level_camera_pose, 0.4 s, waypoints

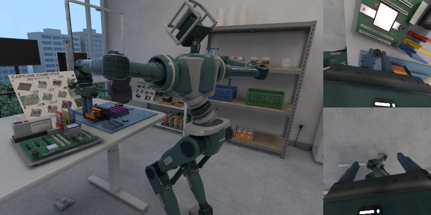R 475 245 1465, -1 100 0, 91 1 -40, 110. L -354 275 872, 0 100 0, -84 0 54, 23. Base. Camera 413, 1 28 96, 100 -3 0
R619561616499600500591501460110 L412569468500600500416500554023 B500500500

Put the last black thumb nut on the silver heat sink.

L412571442500600500400500508000
